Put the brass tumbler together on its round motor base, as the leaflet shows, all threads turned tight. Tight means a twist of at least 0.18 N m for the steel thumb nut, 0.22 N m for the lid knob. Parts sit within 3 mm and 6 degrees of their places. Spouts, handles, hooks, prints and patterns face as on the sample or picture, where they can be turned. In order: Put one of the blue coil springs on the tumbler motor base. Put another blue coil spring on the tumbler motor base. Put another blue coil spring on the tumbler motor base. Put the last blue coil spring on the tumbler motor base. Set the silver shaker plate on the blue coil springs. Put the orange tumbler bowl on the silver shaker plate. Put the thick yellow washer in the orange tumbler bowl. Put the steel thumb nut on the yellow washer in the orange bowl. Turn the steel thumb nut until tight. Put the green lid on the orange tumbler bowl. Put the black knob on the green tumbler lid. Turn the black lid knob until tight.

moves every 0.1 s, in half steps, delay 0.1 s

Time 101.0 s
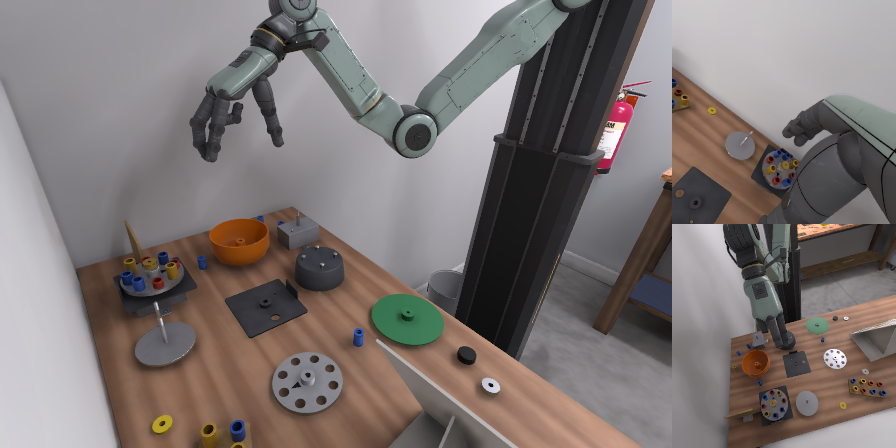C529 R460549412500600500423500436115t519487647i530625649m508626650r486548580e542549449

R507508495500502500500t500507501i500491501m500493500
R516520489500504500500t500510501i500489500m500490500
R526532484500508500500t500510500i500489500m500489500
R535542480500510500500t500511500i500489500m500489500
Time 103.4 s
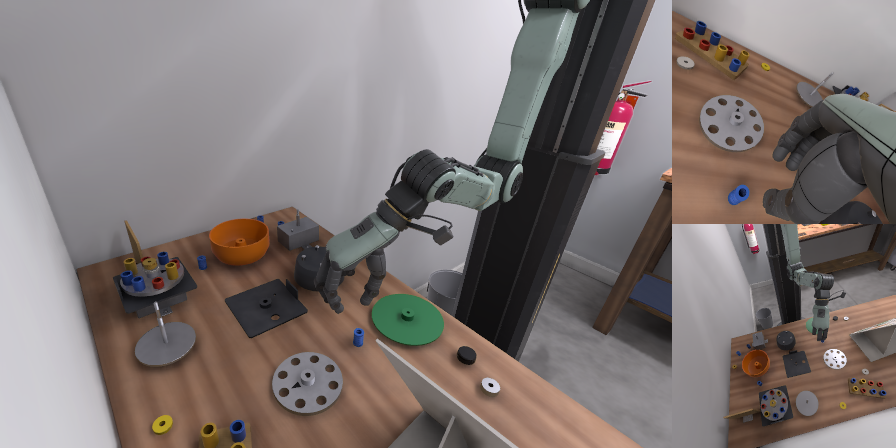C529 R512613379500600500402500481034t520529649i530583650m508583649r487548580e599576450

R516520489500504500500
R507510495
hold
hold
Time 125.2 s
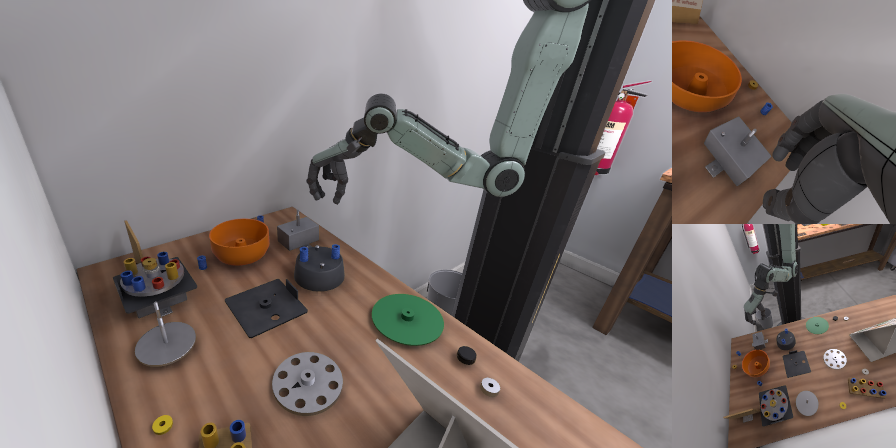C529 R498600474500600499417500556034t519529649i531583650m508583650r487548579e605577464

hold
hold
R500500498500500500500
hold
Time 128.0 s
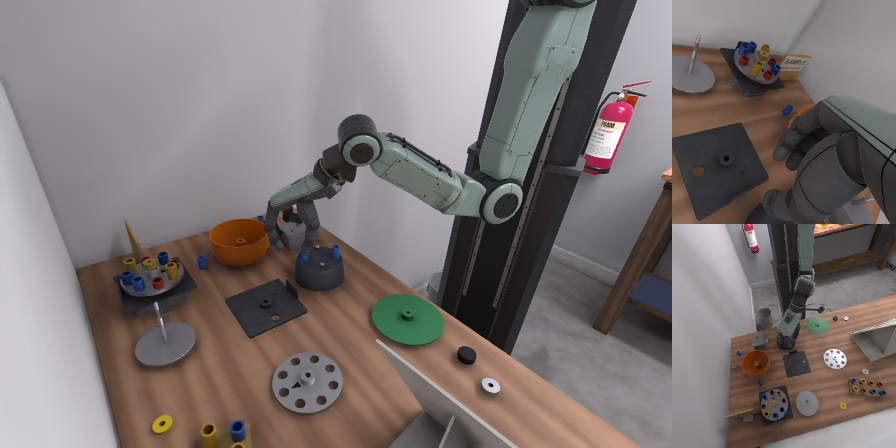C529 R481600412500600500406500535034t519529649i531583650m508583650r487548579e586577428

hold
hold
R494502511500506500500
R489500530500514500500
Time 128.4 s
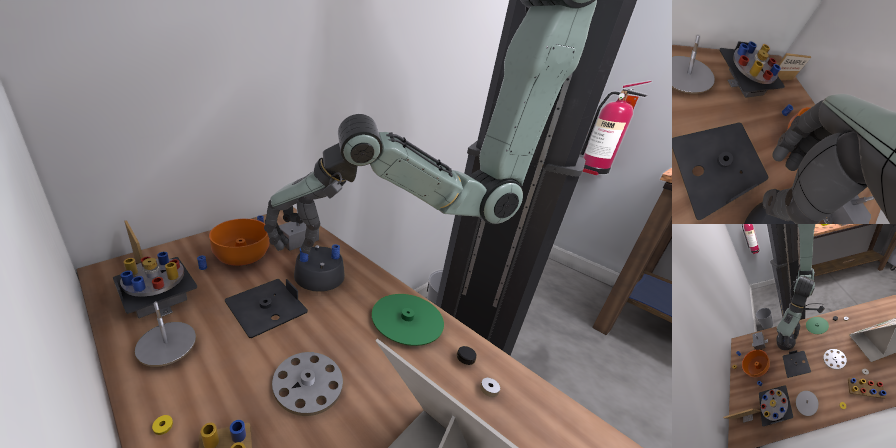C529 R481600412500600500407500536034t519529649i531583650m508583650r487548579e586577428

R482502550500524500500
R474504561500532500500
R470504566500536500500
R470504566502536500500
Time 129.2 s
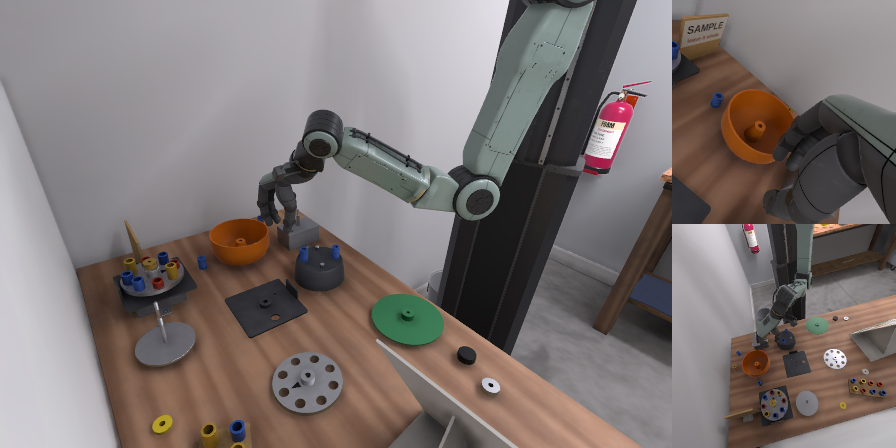C529 R470602438500600500433500574034t519529649i531583650m508583650r487548579e574576428

R470504566502534500500
R470504566502534500500
R471504568502536500500
R470504566500536502500
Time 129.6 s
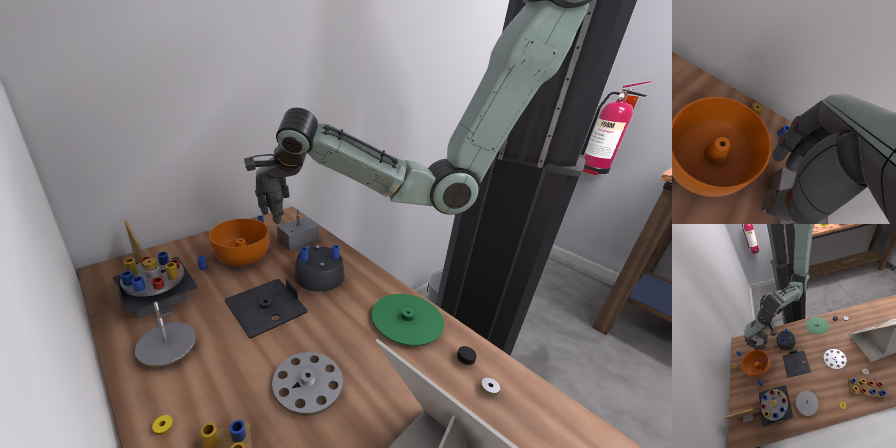C529 R463603453500600500456500590034t519529649i531583650m508583650r487548579e563573429

R472508565500534502500
R472512565502534500500
R472518563502536500500
R472524562502536500500
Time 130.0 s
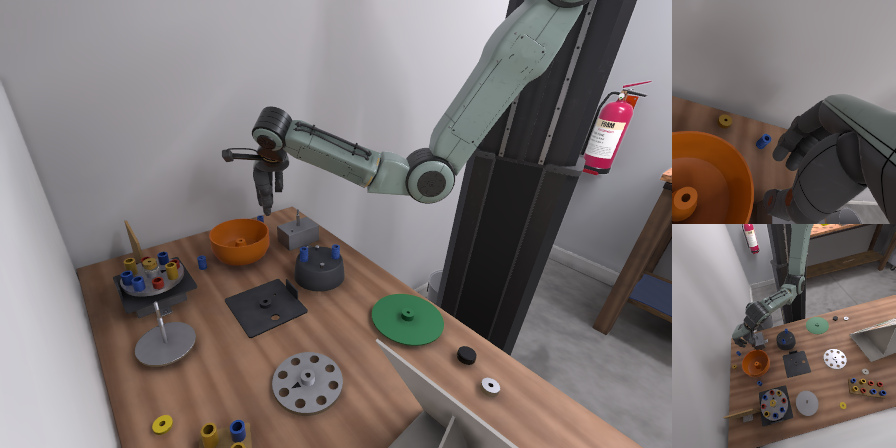C529 R457605468500600500482500598034t519529649i531583650m508583650r487548579e552569433

R474530561500534500500
R475532559500534502500
R479536554502532502500
R480536548502532500500
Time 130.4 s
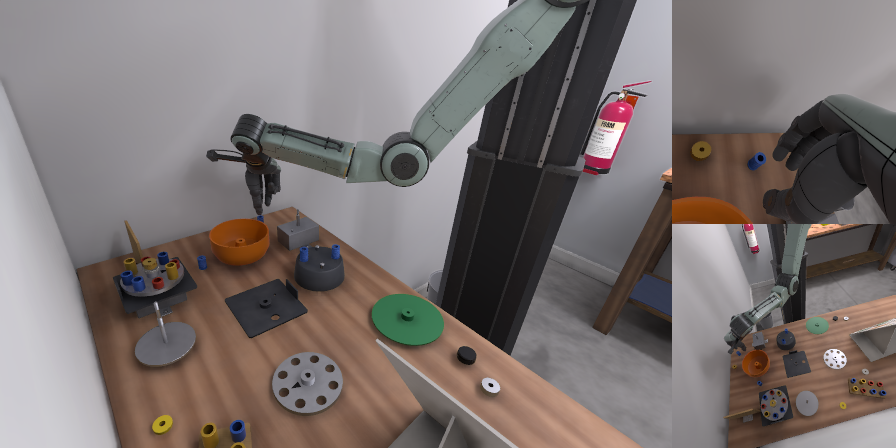C529 R450614483500600500512500599034t519529649i531583650m508583650r487548579e536559439

R482530538500526500500
R487522529500518500500
R494512515502510502500
R499502504
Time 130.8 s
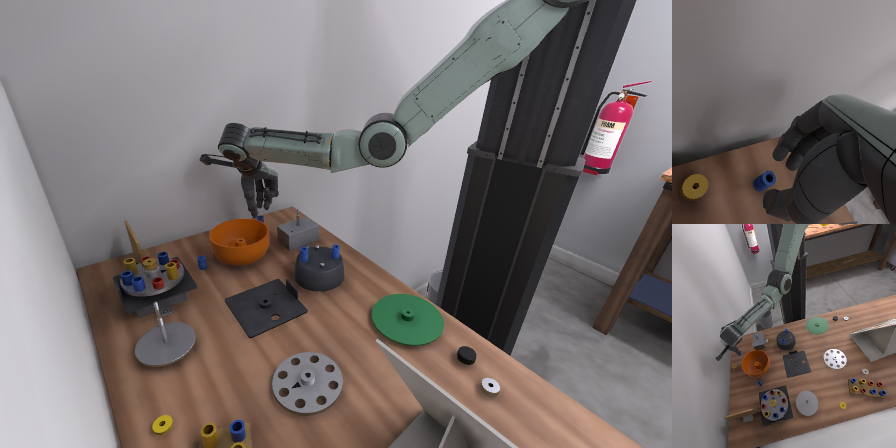C529 R447619490501600500526500596034t519529649i531583650m508583650r487548579e528553443

R502500500500500500500
hold
hold
R500508502
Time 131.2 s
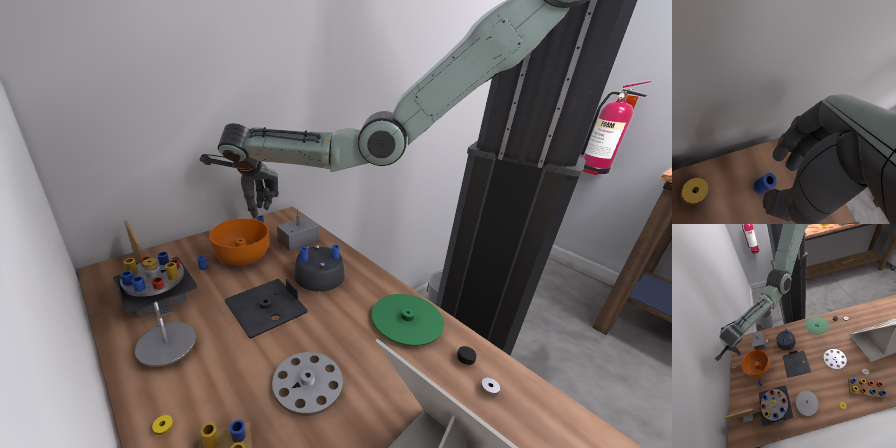C529 R447619490500600500527500596034t519529649i531583650m508583650r487548579e527552443

R502516502
R503526504
R503534504
R502530502
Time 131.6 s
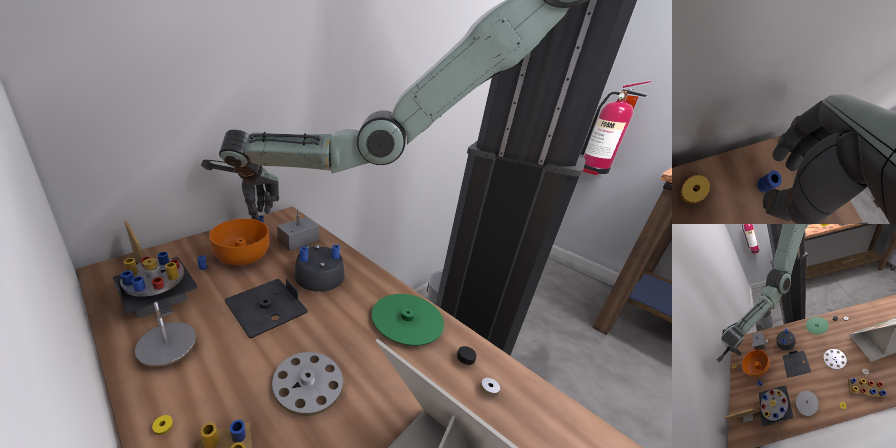C529 R448624490500600500527500596034t519529649i531583650m508583650r487548579e527552443

R500520500
R498510500
R500502500
hold
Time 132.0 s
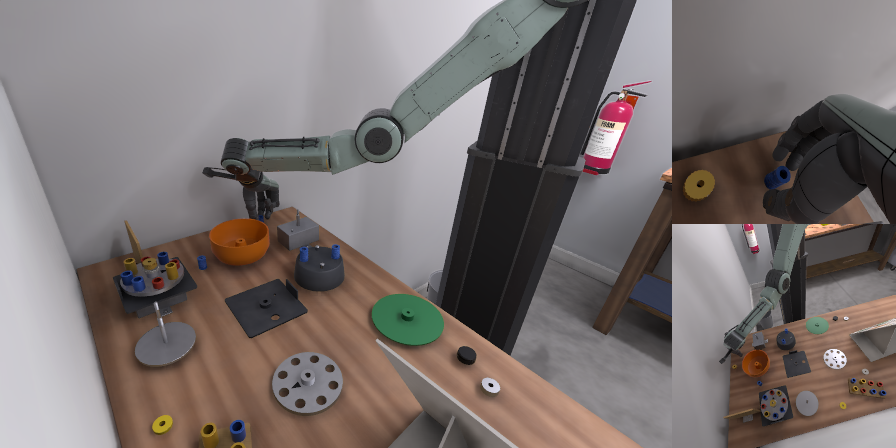C529 R448627491500600500527500596034t519529649i531583650m508583650r487548579e526551444

hold
Rt500502500
Rt500505500i500497500m500496500
Rt500506500i500496500
Rt500505500m500496500
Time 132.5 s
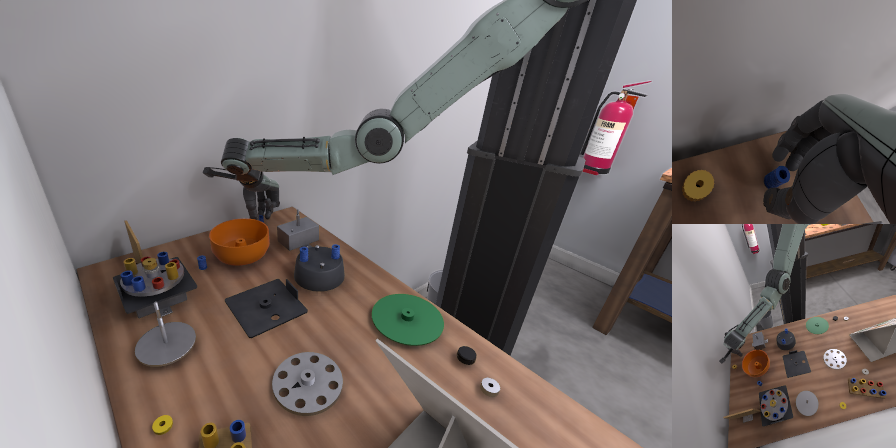C529 R448627491500600500527500596028t519533649i531581650m508580650r487548579e526551444

Rt500505500i500496500m500496500
Rt500504500i500496500m500496500
Rt500504500i500496500m500496500
Rt500505500i500496500m500496500
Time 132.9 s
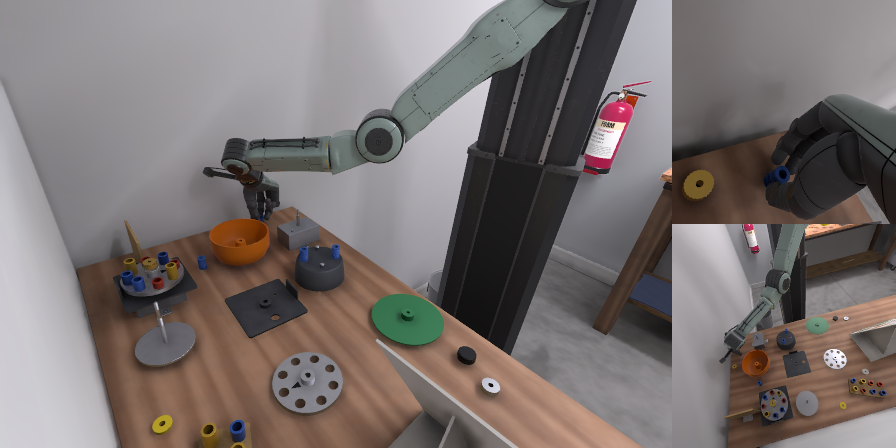C529 R448627491500600500527500596019t519538649i531576650m508576650r487548579e526551444

Rt500505500i500496500m500496500
Rt500505500i500496500m500496500
Rt500500499i500501500m500498500
Rt500504498i500499499m500499499
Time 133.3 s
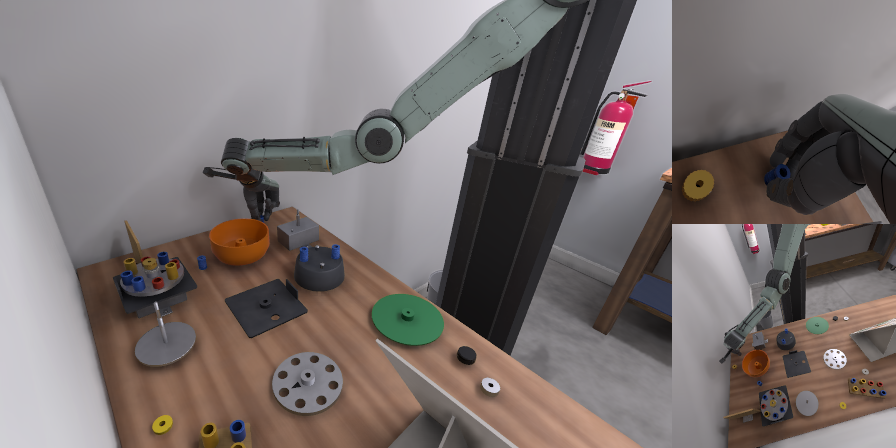C529 R448627491500600500527500596013t519541649i531573650m508572650r487548579e526551444

Rt501508497i499497499m500498498r500501497
Rm500498499r500500496
R500498500
R502488498t500505499r500500497
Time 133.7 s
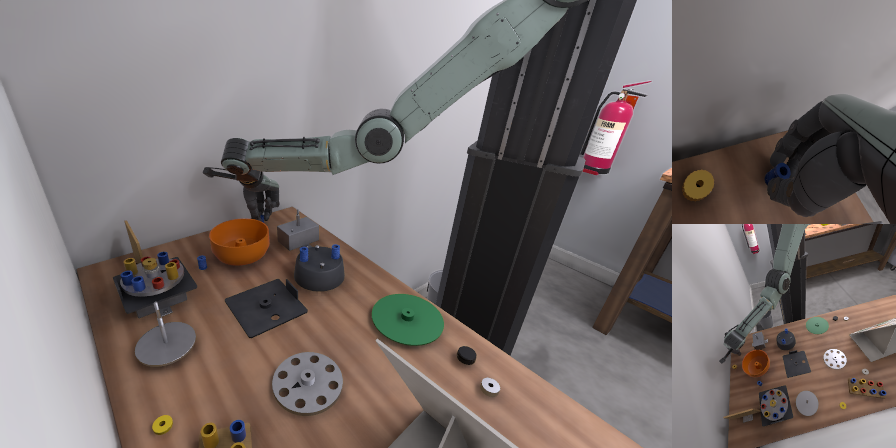C529 R448627491500600500527500596011t520543648i531574650m508572650r487548576e526551444

R502476498r500500497
R509462490500496500500t500506499m500497499r500500497
R517450479500492500500r500501497
R524446472500488500500t501507498i499496499r500501497
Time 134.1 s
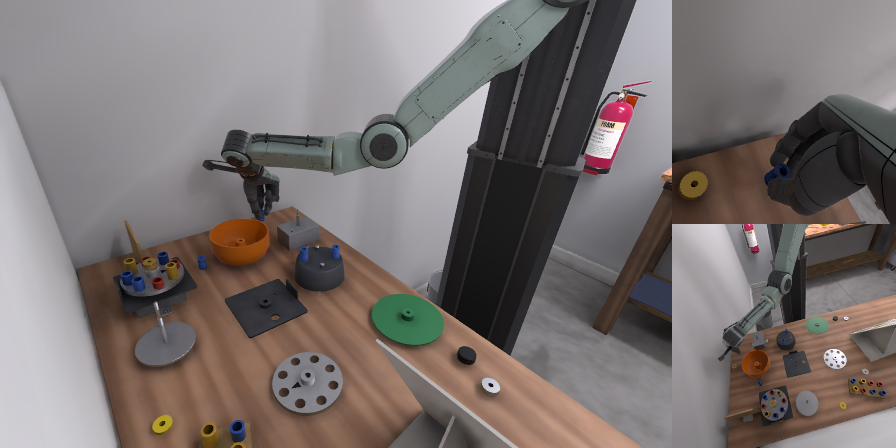C529 R449621489500600500525500597011t519542648i531574650m508572650r487548573e528553443

R529444467500482500500t501508497i499495498m500497498r500501497
R533448464500480500500m500496498r500501497
R535450458500478498500
R542454448500476498500m500497499r500501498
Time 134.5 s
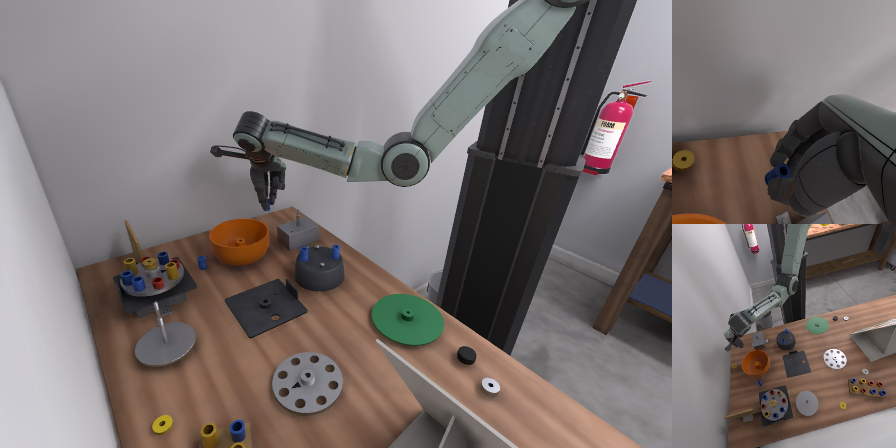C529 R456607480500600500509500600011t520543648i530573649m508572649r487550569e542564437

R551458441500474498500
R559466431500472498500
R564476424500470500500
R566490420500468500500
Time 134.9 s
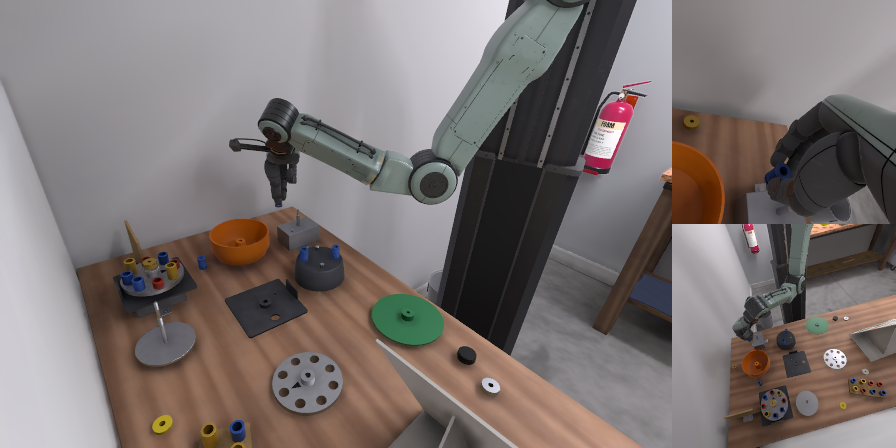C529 R469600466499600501488499599011t520543648i530573649m508572649r487551568e558571432

R566504420500468498500
R566518422498470498500
R564528424498470498500
R561536429500470498500
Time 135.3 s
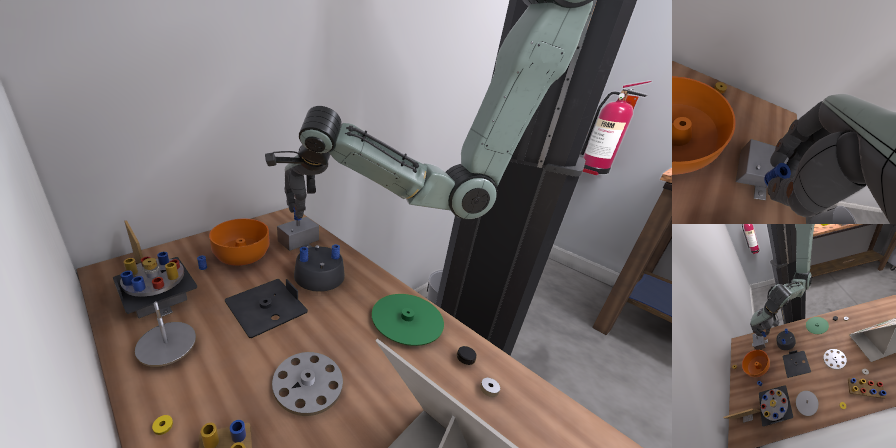C529 R482602451499600501468499595011t520543648i530573649m508572649r487551568e573576429

R553536438500474498500
R537528455498482498500
R522518474498488500500
R510510488498494500500
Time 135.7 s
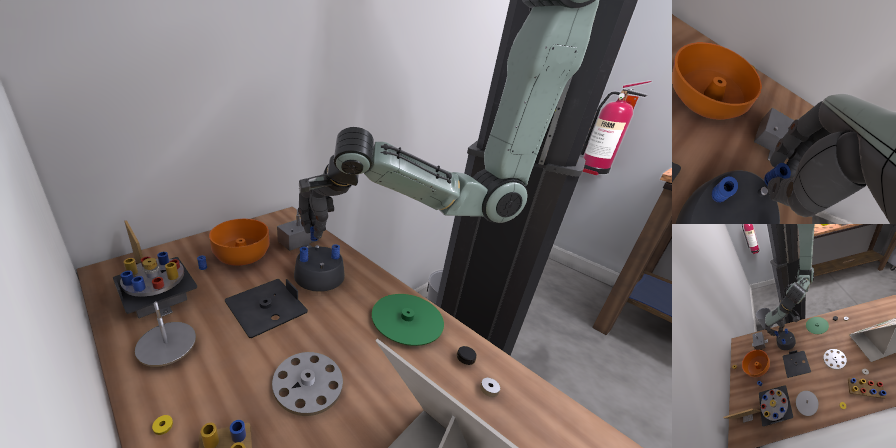C529 R492608439500600501452499588011t520543648i530573649m508572649r487551568e589578430

hold
hold
hold
R502506500502500500500
R504514499504500501500
